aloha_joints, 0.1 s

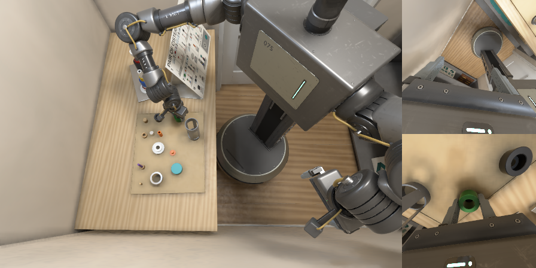R joints 76 40 -118 114 -59 -24 139, 383 -278 31, 0 0 -100, 35 -94 0, 43. L joints -11 138 38 140 -58 48 160, 304 317 471, -11 0 -99, -23 -97 3, 110. Torso joints 817. Base. Camera 530 178 1045, -17 -29 -94, -79 62 -5
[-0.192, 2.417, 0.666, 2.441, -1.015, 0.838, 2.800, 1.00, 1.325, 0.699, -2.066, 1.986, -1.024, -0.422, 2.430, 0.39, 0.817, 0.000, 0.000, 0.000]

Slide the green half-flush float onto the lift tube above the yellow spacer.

[-0.192, 2.417, 0.666, 2.441, -1.015, 0.838, 2.800, 1.00, 1.340, 0.704, -2.061, 2.006, -1.041, -0.416, 2.447, 0.29, 0.817, 0.000, 0.000, 0.000]
